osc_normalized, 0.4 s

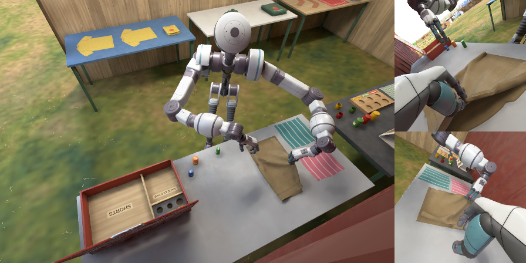R 639 194 199, 0 -1 -100, -12 99 -1, 40, tips 21 28 153, 30 88 155, 6 88 155. L 616 536 103, 0 0 -100, -22 97 0, 0, tips 23 -53 151, 36 -68 155, 6 -65 152. Base. Camera 1449 -23 1369, -61 -9 -78, -16 99 0

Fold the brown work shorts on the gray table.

[0.000, 0.000, 0.000, 0.000, 0.000, 0.000, 0.33, 0.000, 0.000, 0.000, 0.000, 0.000, 0.000, 0.000, 0.000, 0.000, -0.040, 0.107, -0.093, 0.000, 0.000, 0.000, 1.00, 0.000, 0.000, 0.000, 0.000, 0.000, 0.000, 0.000, 0.000, 0.000, 0.000, 0.000, 0.000]
